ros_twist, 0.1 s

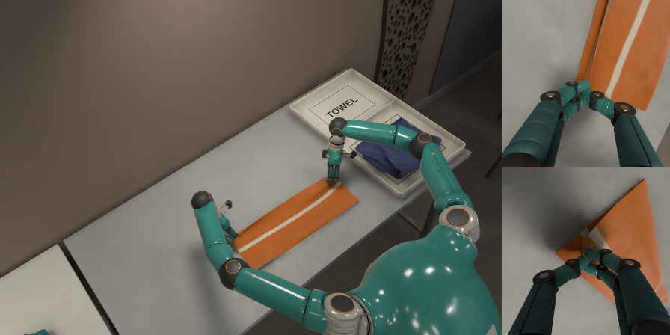R 597 -191 838, -14 22 -97, -82 52 24, 0, tips 0 -4 143, 12 7 145, -12 3 143. L 617 264 829, -21 -25 -95, -92 -27 27, 0, tips 0 1 143, 12 -3 148, -12 1 146. Base. Camera -257 657 2367, 55 -32 -77, -57 -82 -7

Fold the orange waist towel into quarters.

right_twist: {linear: {x: 0.002, y: -0.010, z: 0.010}, angular: {x: 0.00, y: 0.00, z: 0.00}}
right_gripper: {position: 0.000}
right_thumb: {thumb_x: 0.000, thumb_y: -0.044, thumb_z: 0.030}
right_index: {index_x: 0.000, index_y: 0.035, index_z: 0.014}
right_middle: {middle_x: 0.000, middle_y: 0.035, middle_z: 0.018}
left_twist: {linear: {x: 0.010, y: 0.003, z: 0.000}, angular: {x: 0.00, y: 0.00, z: 0.00}}
left_gripper: {position: 0.000}
left_thumb: {thumb_x: 0.000, thumb_y: 0.060, thumb_z: 0.050}
left_index: {index_x: 0.000, index_y: -0.072, index_z: 0.038}
left_middle: {middle_x: 0.000, middle_y: -0.060, middle_z: 0.040}
cmd_vel: {linear: {x: 0.000, y: 0.000}, angular: {z: 0.00}}
